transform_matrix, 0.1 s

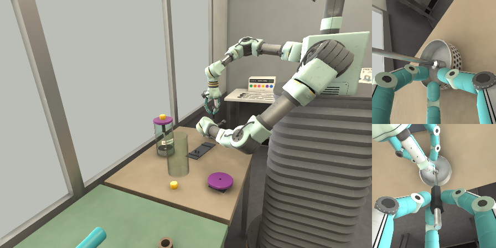R 533 -118 166, 0 0 -100, 65 -76 0, 16, tips 0 -13 145, 16 10 146, -16 5 146. L 531 -83 45, 15 -86 -49, -90 9 -43, 13, tips 0 14 143, 14 -8 145, -11 -8 144. Base. Camera 164 1010 520, 42 -84 -34, -90 -43 -5
right matrix: 0.761 0.649 0.001 0.533 0.649 -0.761 -0.001 -0.118 0.000 0.001 -1.000 0.166; gripper: 0.016; thumb: 0.000 -0.013 0.145; index: 0.016 0.010 0.146; middle: -0.016 0.005 0.146
left matrix: -0.413 -0.899 0.149 0.531 -0.508 0.091 -0.856 -0.083 0.756 -0.429 -0.494 0.045; gripper: 0.013; thumb: 0.000 0.014 0.143; index: 0.014 -0.008 0.145; middle: -0.011 -0.008 0.144
base: 0.000 0.000 0.000

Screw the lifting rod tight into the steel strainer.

right matrix: 0.515 0.857 -0.001 0.533 0.857 -0.515 0.000 -0.118 -0.001 0.000 -1.000 0.165; gripper: 0.019; thumb: 0.000 -0.015 0.146; index: 0.015 0.010 0.146
left matrix: -0.413 -0.899 0.147 0.530 -0.512 0.096 -0.854 -0.083 0.753 -0.428 -0.500 0.041; gripper: 0.033; thumb: 0.000 0.029 0.149; index: 0.019 -0.011 0.146; middle: -0.021 -0.012 0.147
